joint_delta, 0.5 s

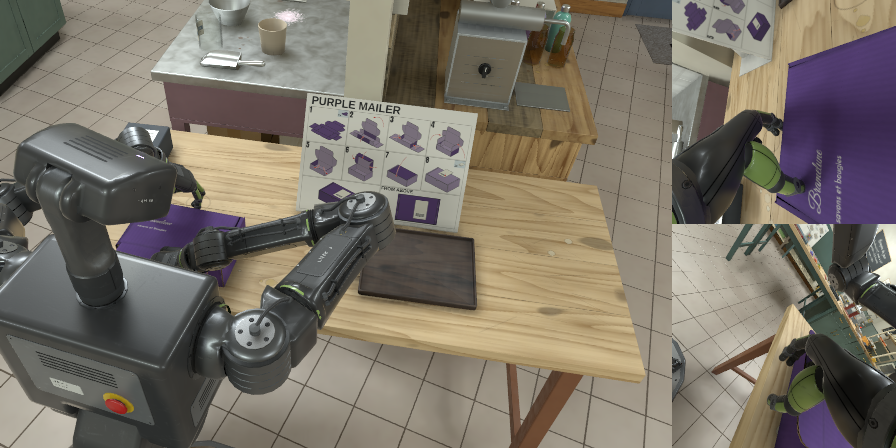R joints 93 19 -110 128 46 -38 30, 283 91 60, 21 12 -97, -12 99 10, 54, tips 15 12 125, 24 81 125, 6 82 125, -10 40 66, -22 39 60. L joints 61 43 -56 105 61 -84 2, 499 185 81, -3 28 -96, -68 69 22, 82, tips 16 2 125, 24 -96 125, 6 -96 125, -10 -40 66, -22 -39 60. Torso joints 365. Base. Camera -393 -429 1051, 69 17 -70, 28 -96 5

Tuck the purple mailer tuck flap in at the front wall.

R466498470455464534482499t500500500i500499500r500500500l501500500 L511496493493506491501500t499500500i500500500m500500500r500500500l500500500 T498 B500500500
